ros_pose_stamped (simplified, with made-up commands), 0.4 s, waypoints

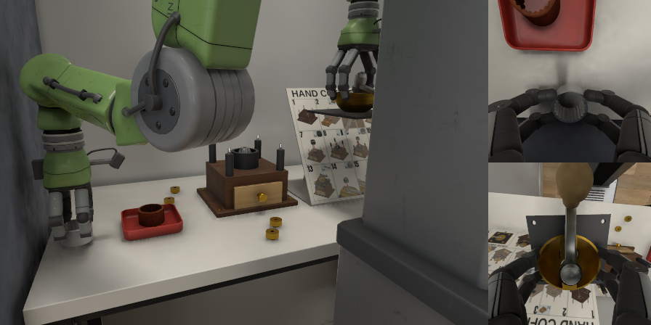R 325 -220 258, 0 0 -100, -8 100 0, 79, tips 19 -48 147, 18 46 147, -18 46 147, -18 -48 147. L 358 350 25, 0 -1 -100, -100 2 0, 35, tips 18 26 130, 18 -25 130, -18 -25 130, -18 26 130. Base. Camera -238 289 287, 89 -39 -25, -40 -92 0
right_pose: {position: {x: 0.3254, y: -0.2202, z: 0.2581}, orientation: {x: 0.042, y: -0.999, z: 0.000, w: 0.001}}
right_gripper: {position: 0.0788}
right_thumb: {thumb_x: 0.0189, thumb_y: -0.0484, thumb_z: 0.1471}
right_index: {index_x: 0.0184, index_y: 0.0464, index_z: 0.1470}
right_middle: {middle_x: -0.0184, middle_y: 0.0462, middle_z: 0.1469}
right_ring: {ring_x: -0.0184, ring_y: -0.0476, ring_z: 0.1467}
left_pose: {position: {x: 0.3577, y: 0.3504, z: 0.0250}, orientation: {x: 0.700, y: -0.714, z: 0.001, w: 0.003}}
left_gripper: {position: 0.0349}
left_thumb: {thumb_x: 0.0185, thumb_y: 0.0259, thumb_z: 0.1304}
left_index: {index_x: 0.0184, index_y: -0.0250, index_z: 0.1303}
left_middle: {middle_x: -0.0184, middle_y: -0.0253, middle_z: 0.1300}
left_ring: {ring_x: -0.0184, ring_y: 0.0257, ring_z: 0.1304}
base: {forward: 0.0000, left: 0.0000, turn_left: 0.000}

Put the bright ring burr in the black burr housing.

right_pose: {position: {x: 0.3253, y: -0.2200, z: 0.2602}, orientation: {x: 0.042, y: -0.999, z: -0.001, w: 0.001}}
right_gripper: {position: 0.0638}
right_thumb: {thumb_x: 0.0189, thumb_y: -0.0300, thumb_z: 0.1455}
right_index: {index_x: 0.0204, index_y: 0.0144, index_z: 0.1420}
right_middle: {middle_x: -0.0164, middle_y: 0.0142, middle_z: 0.1409}
right_ring: {ring_x: -0.0164, ring_y: -0.0137, ring_z: 0.1407}
left_pose: {position: {x: 0.3582, y: 0.3512, z: 0.0458}, orientation: {x: 0.701, y: -0.714, z: 0.001, w: 0.003}}
left_gripper: {position: 0.0201}
left_thumb: {thumb_x: 0.0185, thumb_y: 0.0144, thumb_z: 0.1249}
left_index: {index_x: 0.0184, index_y: -0.0080, index_z: 0.1213}
left_middle: {middle_x: -0.0184, middle_y: -0.0083, middle_z: 0.1220}
left_ring: {ring_x: -0.0184, ring_y: 0.0077, ring_z: 0.1214}
